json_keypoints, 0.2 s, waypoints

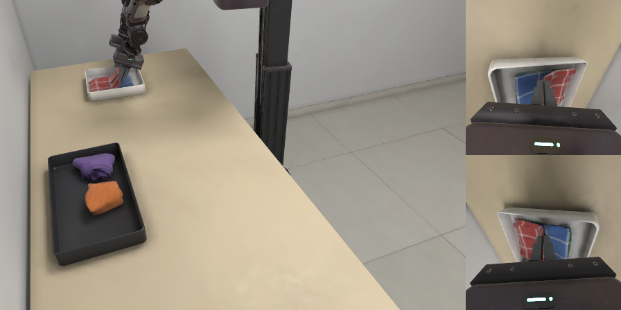R 540 -204 68, 40 23 -89, -89 -13 -43, 3. L 523 -60 67, 44 -7 -89, 89 14 43, 3. Base. Camera 381 1525 803, -16 -79 -60, -98 20 0
{"right": {"points": [492.4, -231.7, 174.3, 550.4, -203.0, 72.6, 530.0, -206.0, 62.7]}, "left": {"points": [469.6, -52.3, 174.5, 532.9, -58.8, 72.2, 512.8, -61.9, 62.4]}, "base": [0.0, 0.0, 0.000]}

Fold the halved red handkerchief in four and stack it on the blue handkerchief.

{"right": {"points": [470.5, -234.6, 154.7, 523.1, -206.1, 50.1, 501.8, -209.1, 41.1]}, "left": {"points": [447.8, -55.1, 154.4, 505.8, -62.7, 49.0, 484.6, -65.8, 40.1]}, "base": [0.0, -0.1, 0.000]}
